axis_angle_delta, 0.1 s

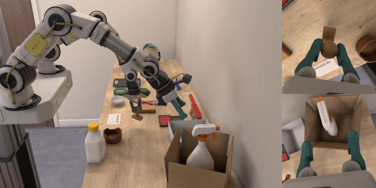R 645 -239 345, 59 -5 -81, -10 -99 -2, 72. L 479 193 122, 12 -12 -98, -73 -68 0, 26. Camera 496 -1027 768, 1 91 -41, 100 -2 -2

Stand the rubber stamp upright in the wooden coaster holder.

right position: 0.0 0.0 0.0
left position: -3.2 -2.6 2.5; rotation: -0.06 0.11 -0.99 2.5; gripper: 2.0
